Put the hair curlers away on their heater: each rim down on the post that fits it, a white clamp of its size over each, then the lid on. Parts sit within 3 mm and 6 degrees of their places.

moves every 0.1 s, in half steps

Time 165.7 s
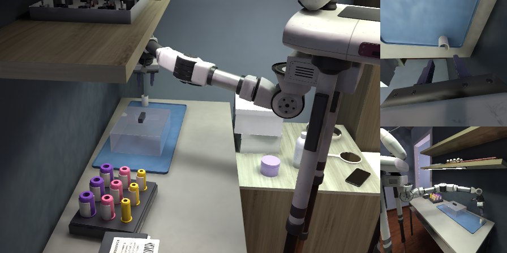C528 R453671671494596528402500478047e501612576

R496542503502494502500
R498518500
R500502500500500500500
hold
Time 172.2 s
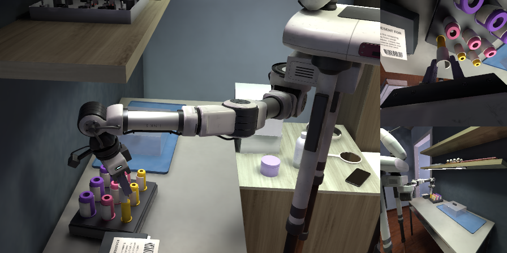C528 R461659458526595515451500587031e534610471

R498538500
R500550500
R500560500
R500564500
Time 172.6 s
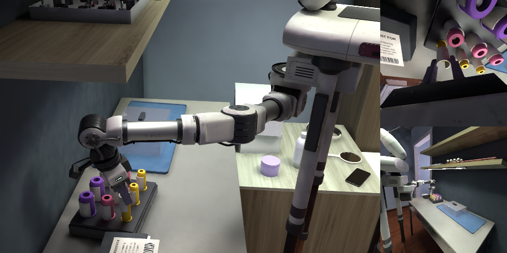C528 R461667458527595515450500587031e533614470

R500554500500500500510
R500534500500500502507
R500514500
hold
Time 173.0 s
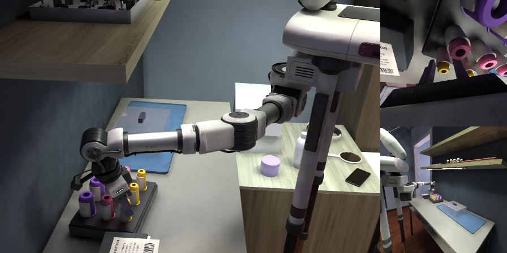C528 R461676458526595515450500587041e534618469

hold
hold
hold
hold
R500472500
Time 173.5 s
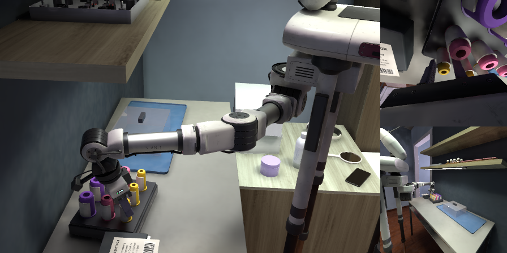C528 R461676458526595515450500587038e534618469

R501442506500498500500
R499416531498494500500
R499414563498490500496
R495434596498486502500e516452499
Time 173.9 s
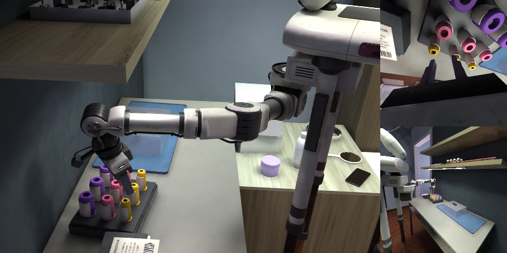C528 R461660466525596515446501584038e536611470

R495462619500482502500e517448503
R495488631500476502500
R496498635498474502500
R496502635499472504500
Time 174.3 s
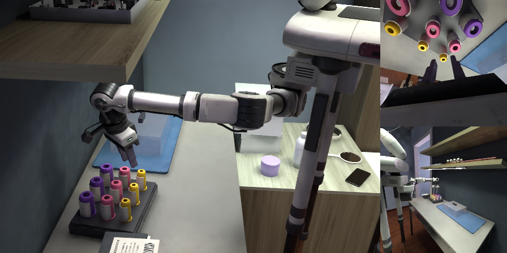C528 R460657492521596517434501575034e538603470

R494500635499472504500
R494500635499470504500e484496511
R494500635498470502500
R494502635498468502500
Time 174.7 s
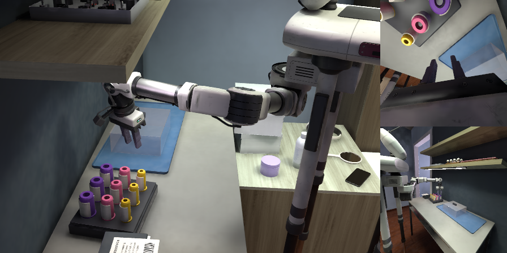C528 R459657518515597519420501560034e535601472

R494500635496468503500
R496500635497470505500
R496500633497470505500
R495502631498470502500
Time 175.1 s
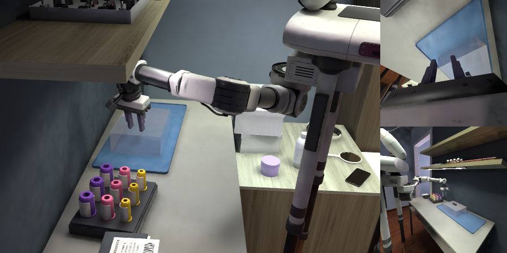C528 R458657545508598518409500541034e528597480

R495500631498470502500e449488556
R496500633498472502500e444500561
R496500633496474503500e439514566
R495508631496476501500e438514574
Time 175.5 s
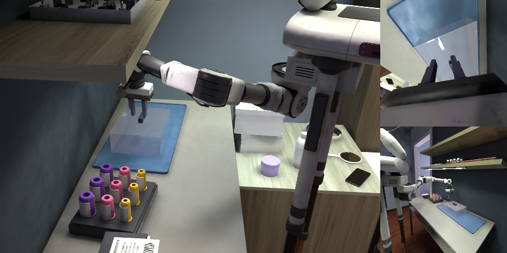C528 R458658571504599516403500523034e517597492

R496516625498478500500e445506579
R497528596498484502500
R497532564500490502500
R499524529
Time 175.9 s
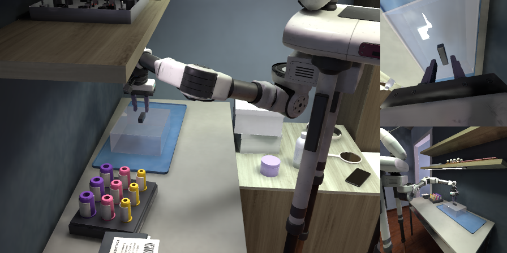C528 R457663589502599516401500513034e508598505

R498510511
R500502500
hold
hold
R502512500500498500500
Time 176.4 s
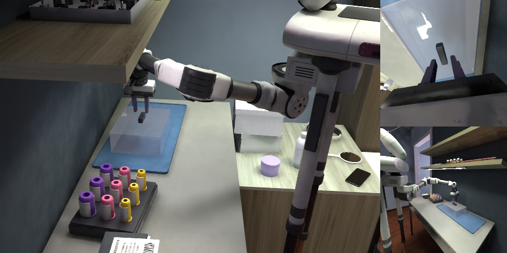C528 R457664589502599516401500513034e507599506

R506526499
R506538499500498500500
R502540500500498500476
R500532500
